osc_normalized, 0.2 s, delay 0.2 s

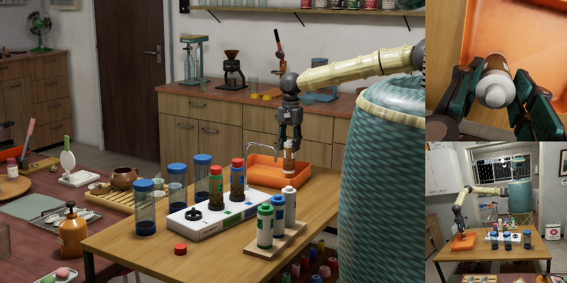R 826 -459 1022, -1 0 -100, 95 30 -1, 41. Base. Camera -453 936 1616, 74 -60 -29, -63 -78 -1

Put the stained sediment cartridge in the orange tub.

[-0.005, 0.002, -0.042, 0.000, 0.000, 0.000, 0.43, 0.000, 0.000, 0.000]
